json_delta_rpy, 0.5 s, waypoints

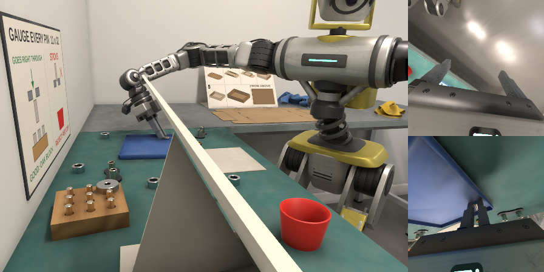R 298 -444 821, -27 42 -86, -84 -54 1, 10. L 303 463 960, 0 0 -100, 0 100 0, 110. Base. Camera 882 324 1096, -69 -67 -28, -70 71 3

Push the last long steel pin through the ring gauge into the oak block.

{"right": {"position": {"x": 2.4, "y": 1.7, "z": 30.7}, "rotation": {"roll": -3.3, "pitch": -2.3, "yaw": 3.7}, "grip": 0.00}, "base": {"forward": 0.1, "left": 0.0, "turn_left": 0.0}}
